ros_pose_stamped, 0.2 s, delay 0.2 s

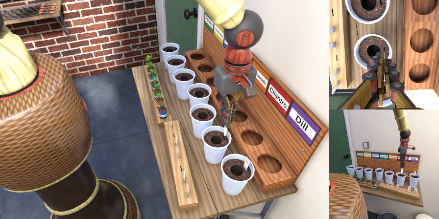R 546 -395 193, 0 0 -100, 96 -27 0, 0. Base. Camera 168 -741 722, 32 64 -70, 86 -50 -6
pose: {position: {x: 0.5460, y: -0.3946, z: 0.1934}, orientation: {x: 0.798, y: 0.603, z: -0.001, w: 0.001}}
gripper: {position: 0.0001}
base: {forward: 0.0000, left: 0.0000, turn_left: 0.000}

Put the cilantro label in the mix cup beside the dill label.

pose: {position: {x: 0.5461, y: -0.3937, z: 0.1823}, orientation: {x: 0.798, y: 0.603, z: -0.001, w: 0.001}}
gripper: {position: 0.0000}
base: {forward: -0.0001, left: -0.0001, turn_left: 0.000}
